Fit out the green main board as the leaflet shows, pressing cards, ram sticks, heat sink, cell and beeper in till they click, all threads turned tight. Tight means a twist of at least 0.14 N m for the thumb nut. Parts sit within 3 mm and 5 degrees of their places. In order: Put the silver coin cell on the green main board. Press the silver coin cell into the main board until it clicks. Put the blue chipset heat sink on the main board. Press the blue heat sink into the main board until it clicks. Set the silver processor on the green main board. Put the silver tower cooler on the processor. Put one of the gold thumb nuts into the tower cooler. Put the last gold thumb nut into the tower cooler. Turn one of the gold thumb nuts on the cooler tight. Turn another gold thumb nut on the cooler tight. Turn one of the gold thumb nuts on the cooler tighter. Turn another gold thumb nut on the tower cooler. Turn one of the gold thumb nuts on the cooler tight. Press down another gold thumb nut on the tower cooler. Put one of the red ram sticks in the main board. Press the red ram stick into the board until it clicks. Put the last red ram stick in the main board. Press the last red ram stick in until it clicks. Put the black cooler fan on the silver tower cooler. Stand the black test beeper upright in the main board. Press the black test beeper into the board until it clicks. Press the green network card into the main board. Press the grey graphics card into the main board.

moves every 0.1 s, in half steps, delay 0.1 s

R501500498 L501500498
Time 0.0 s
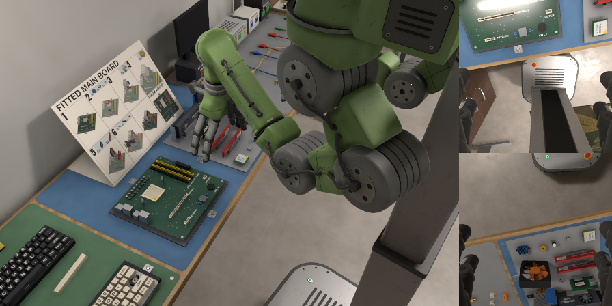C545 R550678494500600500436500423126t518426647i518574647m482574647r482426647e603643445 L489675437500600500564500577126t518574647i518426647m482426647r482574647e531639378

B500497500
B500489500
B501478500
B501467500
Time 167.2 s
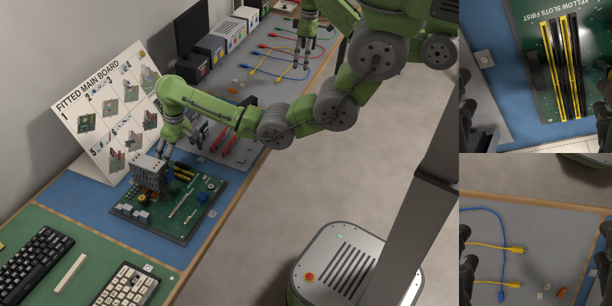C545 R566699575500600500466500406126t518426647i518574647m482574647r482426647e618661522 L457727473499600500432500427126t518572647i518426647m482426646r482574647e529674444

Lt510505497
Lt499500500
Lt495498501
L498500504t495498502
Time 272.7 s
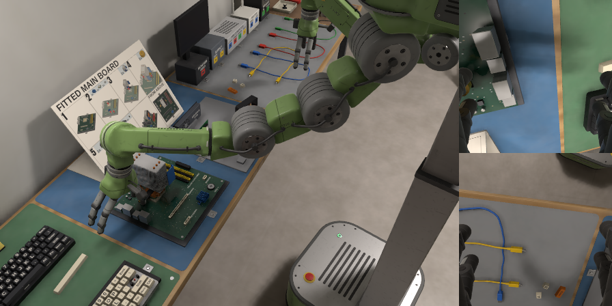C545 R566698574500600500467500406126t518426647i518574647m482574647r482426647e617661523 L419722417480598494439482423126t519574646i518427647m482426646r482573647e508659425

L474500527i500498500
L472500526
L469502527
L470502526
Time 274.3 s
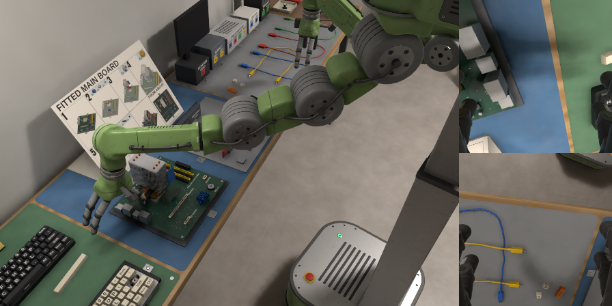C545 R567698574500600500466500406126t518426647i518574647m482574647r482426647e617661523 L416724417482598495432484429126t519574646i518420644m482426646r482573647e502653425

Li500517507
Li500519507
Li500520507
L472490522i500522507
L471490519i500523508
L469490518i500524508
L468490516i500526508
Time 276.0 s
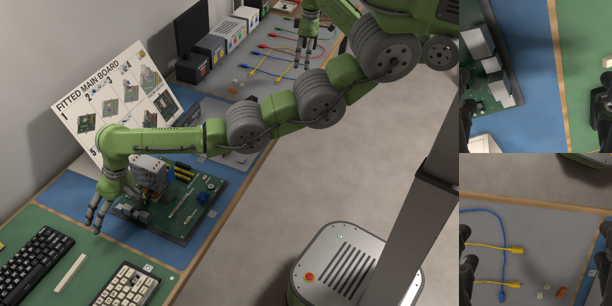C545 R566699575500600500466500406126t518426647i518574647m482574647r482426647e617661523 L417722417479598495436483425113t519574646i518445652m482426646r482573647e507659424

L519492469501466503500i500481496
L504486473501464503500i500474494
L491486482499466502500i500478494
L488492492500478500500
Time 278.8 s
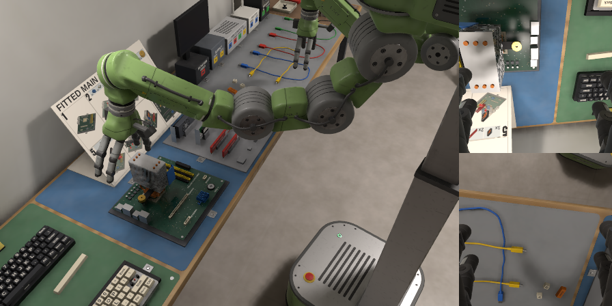C545 R566698575500600500466500406126t518426647i518574647m482574647r482426647e617661523 L431681433486599495450489414126t519574646i518427647m482426646r482573647e511649432

L559476590502508492500
L558492592502510492500
L558506592503510490500
L557522589504508491500
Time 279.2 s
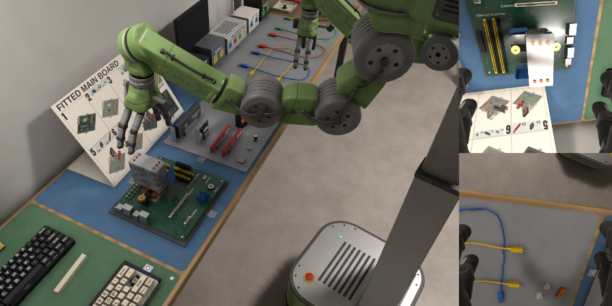C545 R566698575500600500466500406126t518426647i518574647m482574647r482426647e617661523 L445680455492600497444493418126t519574646i518427647m482426646r482573647e518648440

L553538583503508493500
L549556574502510492500
L541572562502510492500
L532584549503508495500
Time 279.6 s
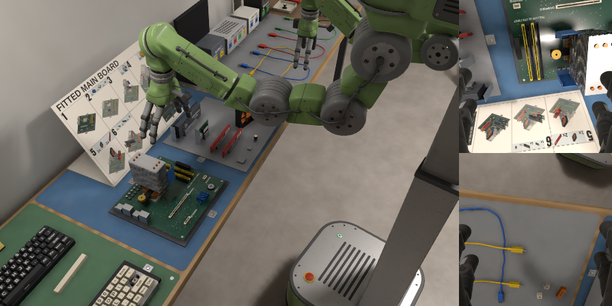C545 R566698575500600500466500406126t518426647i518574647m482574647r482426647e617661523 L453691469497600498439497421126t519574646i518427647m482426646r482573647e523656446

L522594537503506495500
L514596527502504496500
L505594522
L499584520503502499500
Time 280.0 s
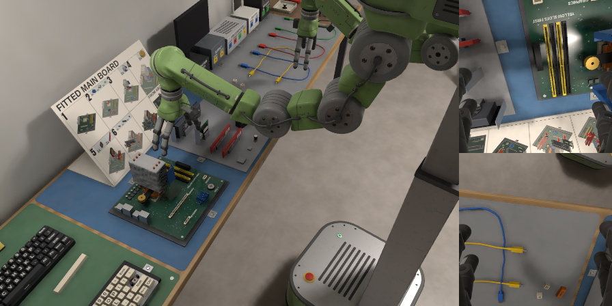C545 R566698575500600500466500406126t518426647i518574647m482574647r482426647e617661523 L456712476500600499436499423126t519574646i518427647m482426646r482573647e526667447

L497570516
L498552513
L499534506
L501516503
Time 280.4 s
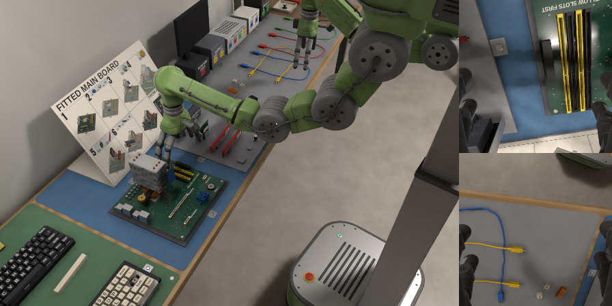C545 R566698575500600500466500406126t518426647i518574647m482574647r482426647e617661523 L456724479500600500436500423126t519574646i518427647m482426646r482573647e526671448

hold
L501498498
hold
hold
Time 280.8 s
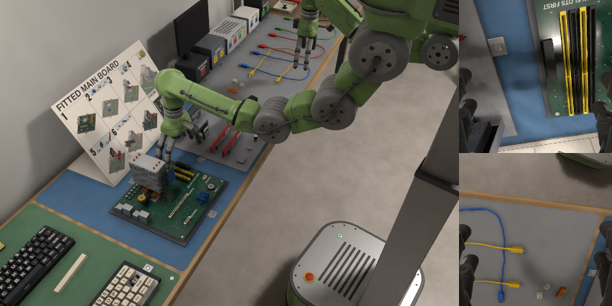C545 R566698575500600500466500406126t518426647i518574647m482574647r482426647e617661523 L455725479500600500436500423126t519574646i518427647m482426646r482573647e526671448

hold
hold
L501500498
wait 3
L490498502
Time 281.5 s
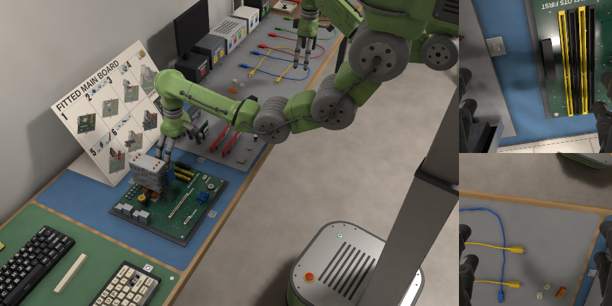C545 R566698575500600500466500406126t518426647i518574647m482574647r482426647e617661523 L455725479500600500436500423126t519574646i518427647m482426646r482573647e526671448

L479500503499500502500
L473502500
L477504493
L487502489
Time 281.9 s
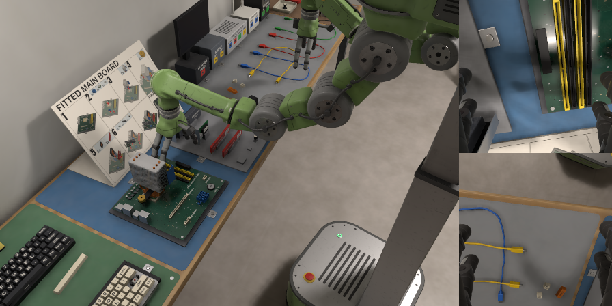C545 R566698575500600500466500406126t518426647i518574647m482574647r482426647e617661523 L451725479500600499436499423126t519574646i518427647m482426646r482573647e522668449

L500502487
L508500479
L515498474
L518500476
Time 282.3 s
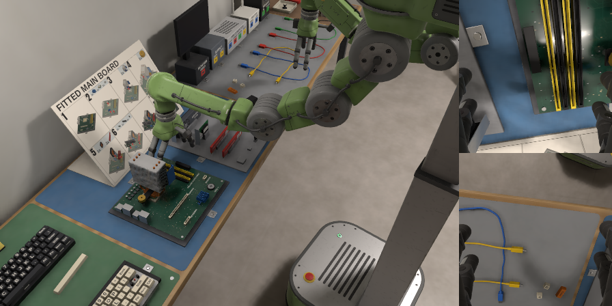C545 R566698575500600500466500406126t518426647i518574647m482574647r482426647e617661523 L450726475499600500435499424126t517572647i518427647m482426646r482573647e523670447

L523502475t502502500
L525504476t503503500
L527506475t505504499
L526506477t507506498
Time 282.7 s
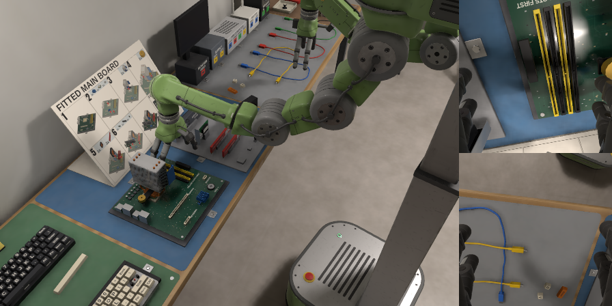C545 R566699576500600500466500406126t518426647i518574647m482574647r482426647e618661523 L452726474498600500433499426126t511570648i518427647m482426646r482573647e526672445

L527508480t509507498
L526508482t512507498
L527508484t513506498
Lt515505498
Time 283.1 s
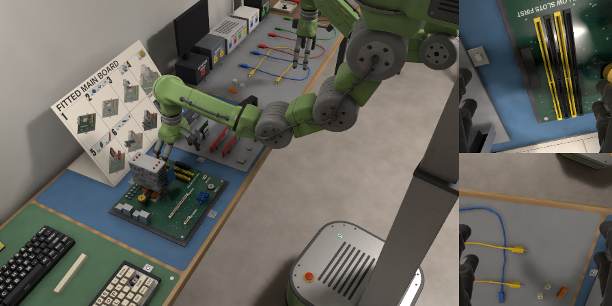C545 R566699576501600500466500406126t518426647i518574647m482574647r482426647e618661522 L454726474498600501430499429126t509574646i518427647m482426646r482573647e528673445

Lt516504499
L521504479t517503499
Lt518503499
Lt519502499
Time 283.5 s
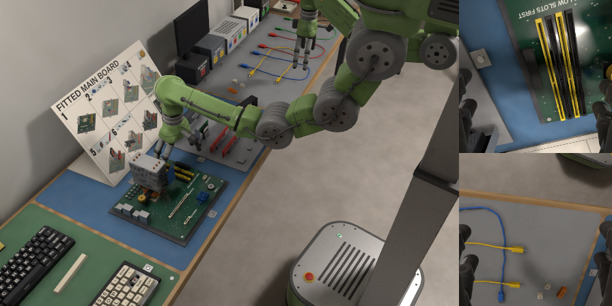C545 R565699575501600500466500406126t518426647i518574647m482574647r482426647e618661522 L454726474498600501428499430126t510574646i518427647m482426646r482573647e528673445

L523506480
hold
L525506481
L526506482t516501498
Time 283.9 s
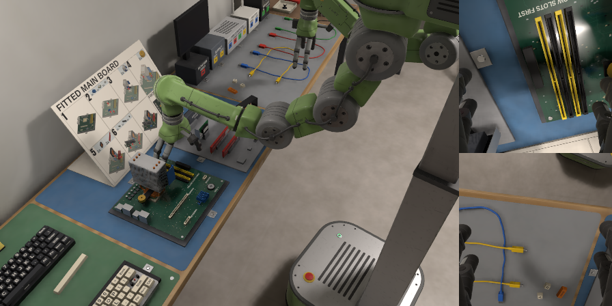C545 R565699575501600500466500406126t518426647i518574647m482574647r482426647e618661522 L454726474498600501428499431126t512576646i518427647m482426646r482573647e529673445

Lt516500499
L526504479t516499499
Lt516498500
hold
Lt516497500
L525504481
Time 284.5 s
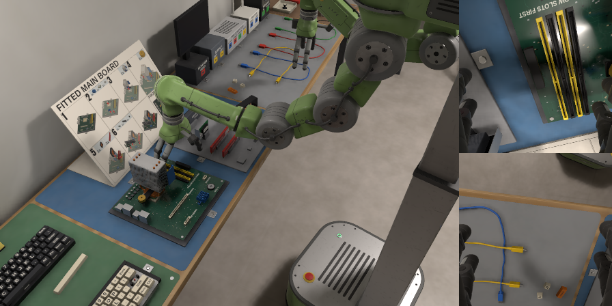C545 R565699575501600500466500406126t518426647i518574647m482574647r482426647e618661522 L455726474498600501427500432126t512576645i518427647m482426646r482573647e529673445

L526504482t516496501
L526504483
L527504484t516495502
Lt516494502
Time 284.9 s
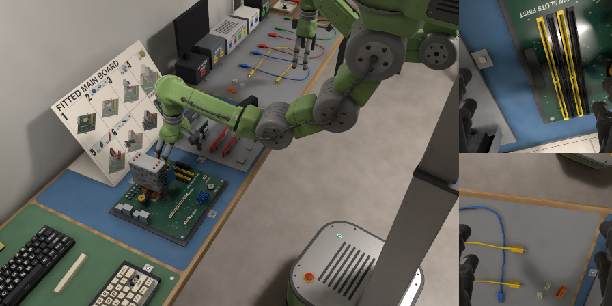C545 R565699575501600500466500406126t518426647i518574647m482574647r482426647e618661522 L455726475498600501427500431126t513577645i518427647m482426646r482573647e529673445

Lt516493502
Lt516492502
Lt516492502
Lt516491502
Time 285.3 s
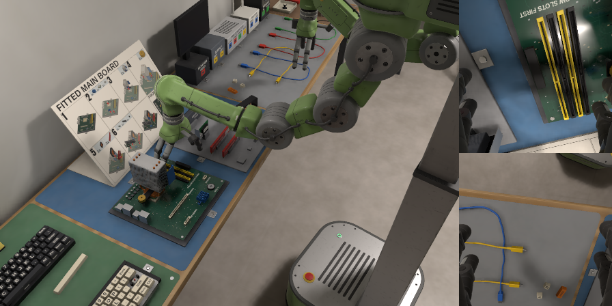C545 R565699575501600500466500406126t518426647i518574647m482574647r482426647e618661522 L455726475498600501427499431126t513576645i518427647m482426646r482573647e529673445

hold
Lt515491502
Lt515491502
L525504485
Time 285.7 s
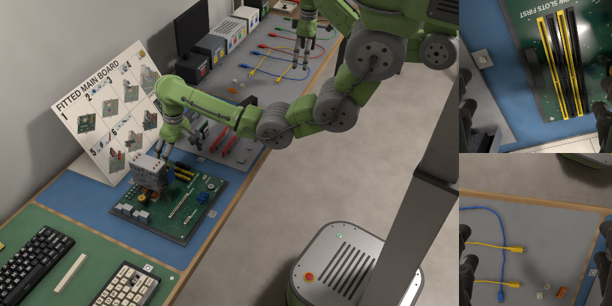C545 R565699575501600500466500406126t518426647i518574647m482574647r482426647e618661522 L455726475498600501427499431126t513575645i518427647m482426646r482573647e529673445

L512502493t515491503
L502500501t515490503
L492498507t514491502
L489496510t512492502
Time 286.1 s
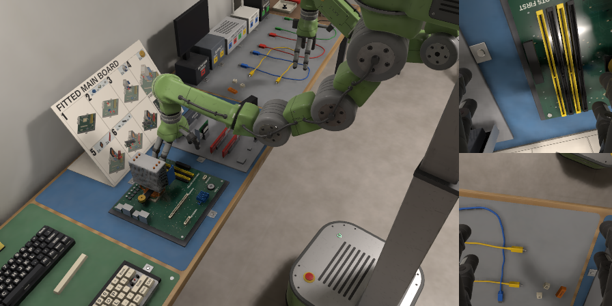C545 R566698575500600500466500406126t518426647i518574647m482574647r482426647e618661522 L452726476499600500430499429126t520572647i518427647m482426646r482573647e525671447

L493494514
L501490516t505497500
L516494512t495505499
L531498504t491507498
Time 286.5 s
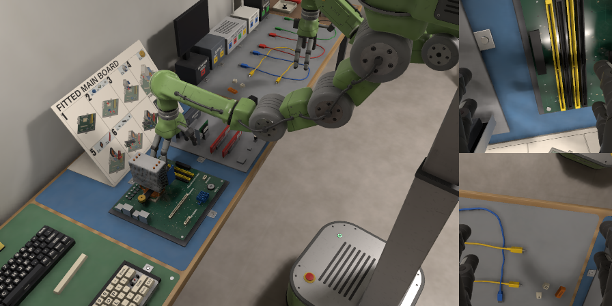C545 R566698575500600500466500406126t518426647i518574647m482574647r482426647e617661523 L453725479499600500435499424126t527568648i518427647m482426646r482573647e524669449

L527500500t491507499
Lt494504499
hold
hold
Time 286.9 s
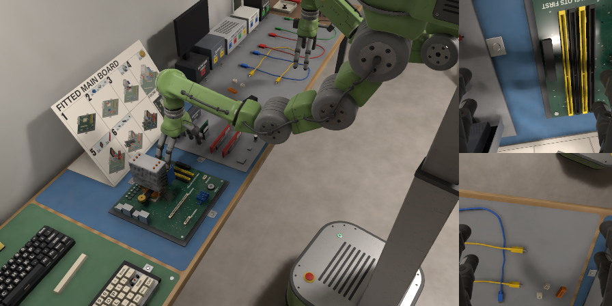C545 R566698575500600500466500406126t518426647i518574647m482574647r482426647e617661523 L455725479499600500436499423126t519574647i518427647m482426646r482573647e526671448

L504488497
L504476495
L505454489500502500500
L509436486500506500500t500501499i500499499m500499499r500501499
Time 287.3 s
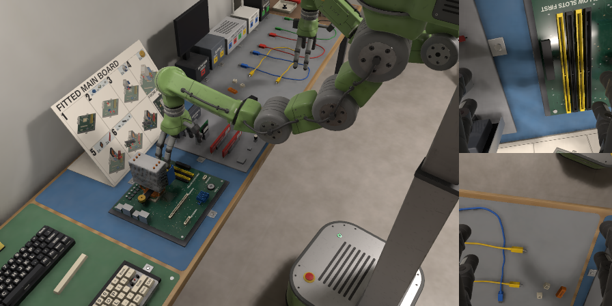C545 R566699575500600500466500406126t518426647i518574647m482574647r482426647e617661523 L456718477499600500435499424126t519574647i518427647m482426646r482573647e527670448

L512432488500514500500m500499499
L516440494500526500500t500502499i500498499m500498499r500502499
L518456504499540497500
L518474513499550497500m500499500
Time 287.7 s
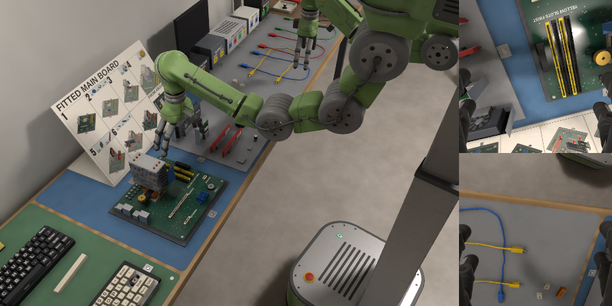C545 R566698575500600500466500406126t518426647i518574647m482574647r482426647e617661523 L459707477499600500419500441126t519576646i518425646m482425645r482575646e527667447

L518488518500556500500i500498500m500499500r500502500
L519496520500558500500t500501499i500498499m500499499r500502499
L519498520500556500500
L521500521500556500500
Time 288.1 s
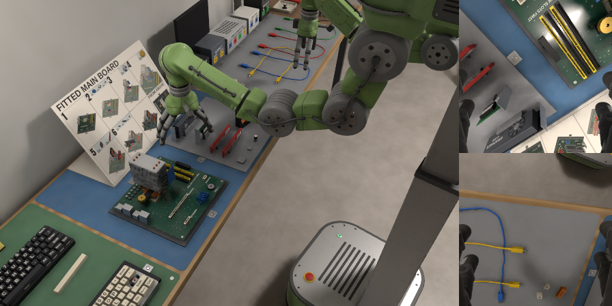C545 R566699575500600500466500406126t518426647i518574647m482574647r482426647e617661523 L462706481499600500403500474126t519577645i518423645m482424645r482577645e530665449

L522502519500558500500t500501499i500499499m500498499r500501499
L522506519500558500500t499500500i500500501m500499500r500499500
L521506521500556500500t500501499i500499499m500498499r500501499
L521508521500556500500t500501500m500499500
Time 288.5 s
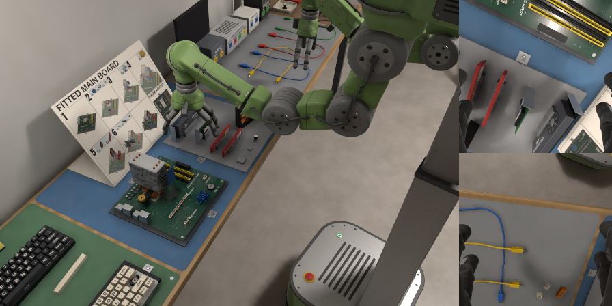C545 R566698575500600500466500406126t518426647i518574647m482574647r482426647e617661523 L467708486500600500403500522126t518577644i518423645m482422644r482577645e533665450

L521508521500556500500t500502500i500499499m500499500r500502499
L521510521500556500500t500502499i500498499m500498499r500502499
L521512521501556498500i500498499
L521512521500558500500t500501499i500498499r500502499
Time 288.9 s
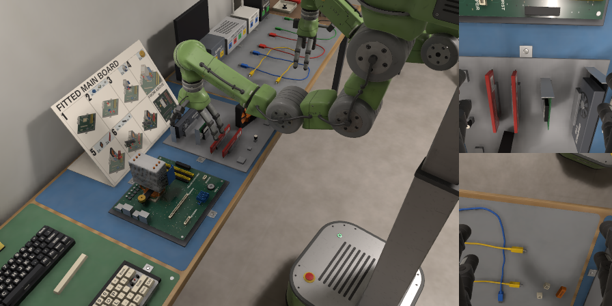C545 R566698575500600500466500406126t518426647i518574647m482574647r482426647e617661523 L471710490500600500417500556126t518579643i518421644m482421644r482579644e535665451

L521512521500558500500
L520514518500556500500t500501499m500499499r500502499
L520514518500556500500i500499499
L519514520502556501500t500501499i500498499m500498499r500502499
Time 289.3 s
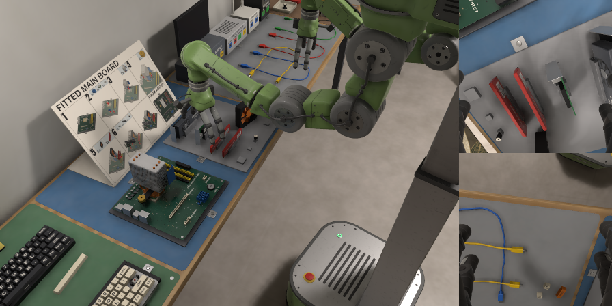C545 R566698575500600500466500406126t518426647i518574647m482574647r482426647e617661523 L475713495500600500449500586126t518580643i518420643m482420643r482580643e537665452

L520516518502556501500
L520516518500556500500t500502499
L518516518500556500500t500501500
L516516517500556500500t500502499i500499499m500499499r500501499
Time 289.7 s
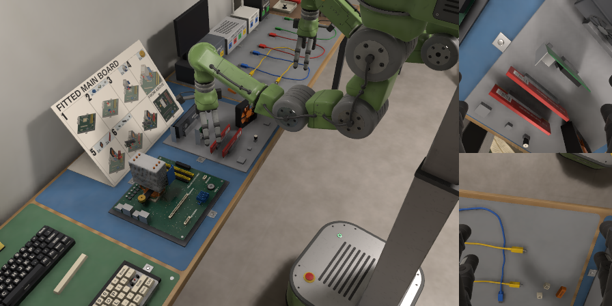C545 R566698575500600500466500406126t518426647i518574647m482574647r482426647e617661523 L479718500500600500494500600126t518582642i518418642m482418642r482581642e540665453

L517520515500556500500t500501500
L516520517500556500500
L515520514500552500500
L515520514502546501500
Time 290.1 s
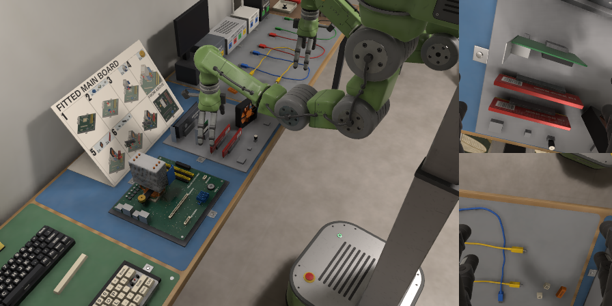C545 R566698575500600500466500406126t518426647i518574647m482574647r482426647e617661523 L482722503500600499534500594126t518583642i518418642m482417641r482582641e541666454

L513518511502536501500
L508512506500522500500
hold
hold
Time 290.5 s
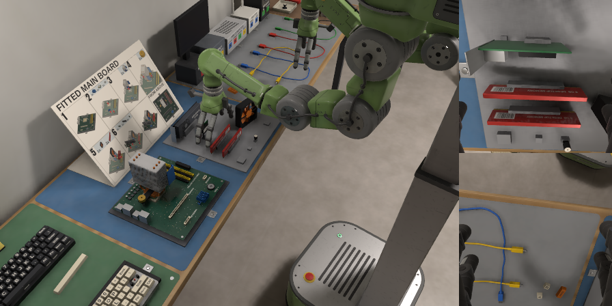C545 R566698575500600500466500406126t518426647i518574647m482574647r482426647e617661523 L484725505500600499547500588126t518583642i518418641m482417641r482582641e542666455

L501498498502500501500
hold
hold
L503506499500500500500
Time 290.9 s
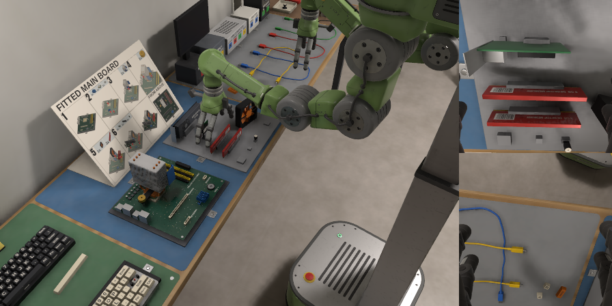C545 R566698575500600500466500406126t518426647i518574647m482574647r482426647e617661523 L483725505500600500547500588126t518583642i518418641m482417641r482582641e542667454

L503514499501502498500
L504522500
L503526499
L503522499
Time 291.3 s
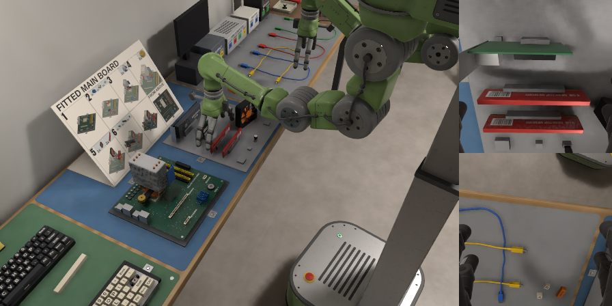C545 R566699575500600500466500406126t518426647i518574647m482574647r482426647e617661523 L484729505501600500548499588126t518583642i518418641m482417641r482582641e542668454

L503514499
L501506498
hold
hold
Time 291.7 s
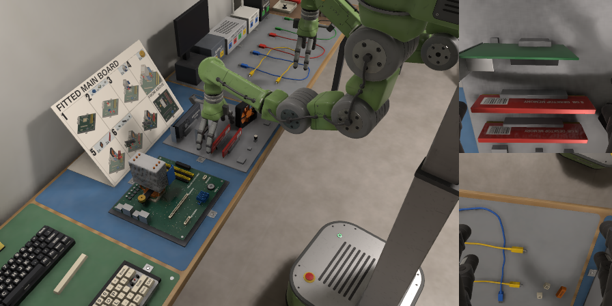C545 R566698575500600500466500406126t518426647i518574647m482574647r482426647e617661523 L484731505501600500548499588126t518583642i518418641m482417641r482582641e542669454

Lt500496502i500502501m500501501r500499501
Lt500490505i500508504m500507504r500493504
Lt500487504i500511505m500511505r500490505
Lt500490503i500510504m500511504r500489504
Li500508502m500509502r500490502
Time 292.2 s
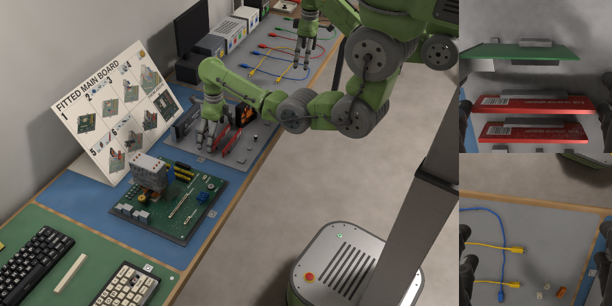C545 R566698575500600500466500406126t518426647i518574647m482574647r482426647e617661523 L484731505501600500548499588126t518570646i518428646m482426645r482574646e542669454

Li500507501m500503501r500497501
Lt500499500i500506500
Lt500496500i500505500m500503502
Lt500497500i500504500
